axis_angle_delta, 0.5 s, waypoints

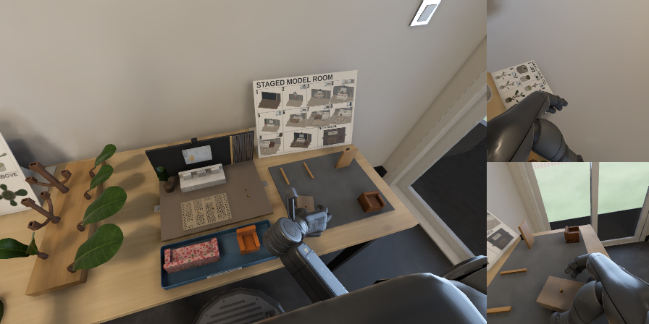R 328 -299 32, 67 -22 -71, -32 -95 0, 70, tips 15 4 124, 24 90 126, 6 90 125, -10 40 66, -22 39 60. L 248 485 377, 81 -57 13, -57 -82 -4, 96, tips 15 12 123, 21 -106 124, 4 -106 125, -13 -107 122, -28 -104 102. Base. Head -14 50. Camera 63 -18 665, 62 -16 -77, -25 -97 0

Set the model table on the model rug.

right position: 0.0 0.0 -1.8; rotation: 0.72 -0.13 0.68 0.1; thumb: 0.0 0.0 0.0; index: 0.0 0.1 0.0; middle: 0.0 0.0 0.0; ring: 0.0 0.0 0.0; little: 0.1 0.0 0.0
left position: 0.0 0.0 0.0
base: 0.0 0.0 0.0
